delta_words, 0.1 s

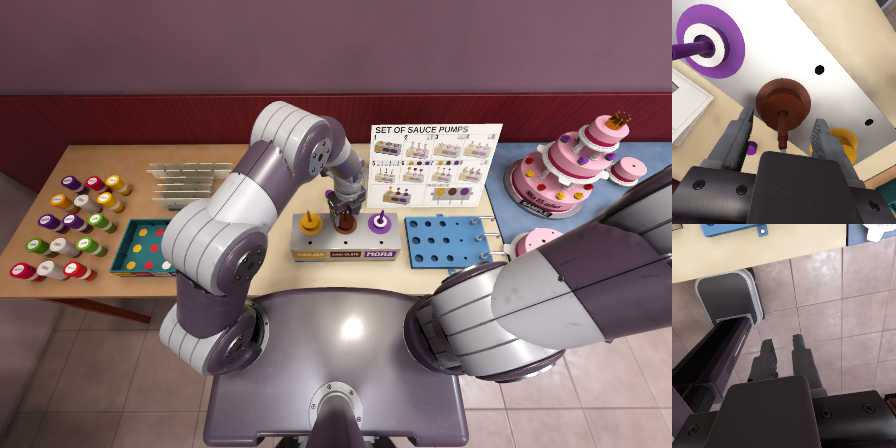R 412 563 133, 0 100 0, 100 0 0, 21. L 29 711 408, 0 100 0, -84 0 -54, 65. Base. Head 0 62. Camera 881, 0 88 47, 100 0 0

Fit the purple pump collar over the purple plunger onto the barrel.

R right 0 tipaway 0 L up 19 ccw 9
